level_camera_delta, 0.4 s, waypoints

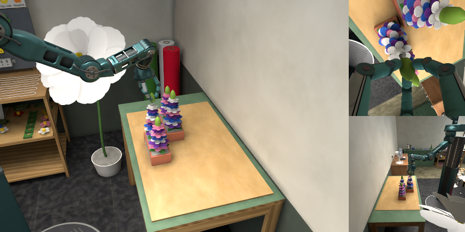R -116 678 1205, 27 95 -14, 74 -30 -60, 22, tips 0 -19 152, 17 10 152, -17 10 152. Base. Camera 1731, -1 55 84, 100 1 0

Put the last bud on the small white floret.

R500500501500500500485t500507497i491494495m509494496 B500500500
